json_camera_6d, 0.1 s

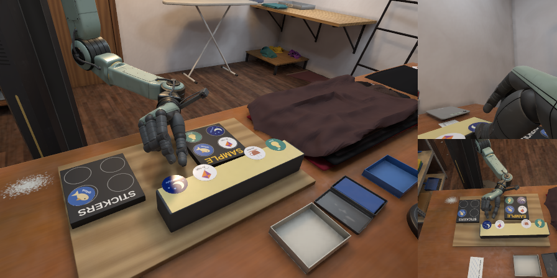R -71 40 540, 32 88 -35, -44 -19 -88, 11, tips 19 35 149, 21 78 150, 8 53 90, -14 49 80. Base. Camera 457, 6 -82 -58
{"arm": {"position": [-0.071, 0.040, 0.540], "rotation": [0.839, -0.433, -0.329, -0.441, -0.188, -0.877], "gripper": 0.011, "thumb": [0.019, 0.035, 0.149], "index": [0.021, 0.078, 0.150], "middle": [0.008, 0.053, 0.090], "ring": [-0.014, 0.049, 0.080]}, "base": [0.000, 0.000, 0.000]}

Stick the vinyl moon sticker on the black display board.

{"arm": {"position": [-0.072, 0.050, 0.543], "rotation": [0.840, -0.432, -0.329, -0.441, -0.187, -0.878], "gripper": 0.011, "thumb": [0.019, 0.034, 0.149], "index": [0.021, 0.077, 0.150], "middle": [0.008, 0.053, 0.090], "ring": [-0.014, 0.049, 0.080]}, "base": [0.000, 0.000, 0.000]}
